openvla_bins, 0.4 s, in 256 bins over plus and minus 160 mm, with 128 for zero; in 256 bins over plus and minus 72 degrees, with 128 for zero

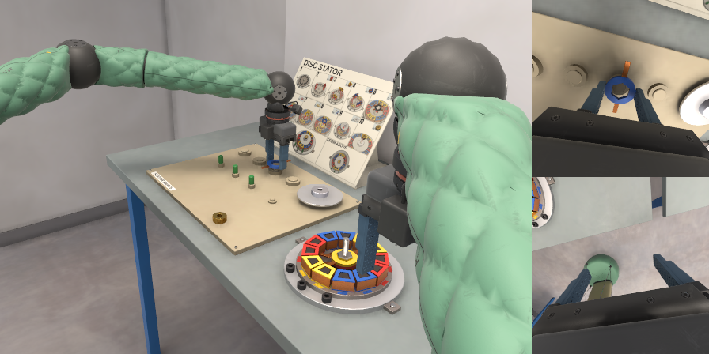R 146 117 482, -2 90 44, 57 37 -73, 110. L 29 -44 1323, -2 90 44, 58 37 -73, 51. Camera 1437, 2 -90 -44

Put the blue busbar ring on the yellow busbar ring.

128 128 127 128 128 128 255 142 108 66 128 115 121 94
